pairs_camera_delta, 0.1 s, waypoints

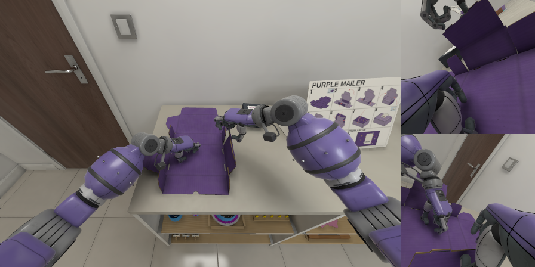R 93 3 535, -19 58 79, -79 -57 23, 26, tips 16 19 106, 16 75 107, 7 44 74, -10 40 66. L -45 97 629, 19 58 79, -81 55 -21, 18, tips 17 -23 106, 17 -70 107, 6 -43 74, -10 -40 66. Base. Head 0 46. Camera 523, 0 -70 -72

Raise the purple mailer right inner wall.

R: position x=-10 y=-14 z=-14 rotation rx=+0.0 ry=-0.1 rz=+0.1 grip=+1 thumb thumb_x=+0 thumb_y=-1 thumb_z=+0 index index_x=+0 index_y=+0 index_z=+0 middle middle_x=-1 middle_y=+0 middle_z=+0 ring ring_x=+0 ring_y=+0 ring_z=+1 | L: position x=+1 y=+6 z=+4 rotation rx=+0.0 ry=+0.5 rz=-0.4 grip=+1 thumb thumb_x=+0 thumb_y=+1 thumb_z=+1 index index_x=-1 index_y=+0 index_z=+1 middle middle_x=+0 middle_y=+0 middle_z=+1 ring ring_x=+0 ring_y=+0 ring_z=+0 | base forward=+0 left=+0 turn_left=+0.0 | head pan=-1.0 tilt=-0.5
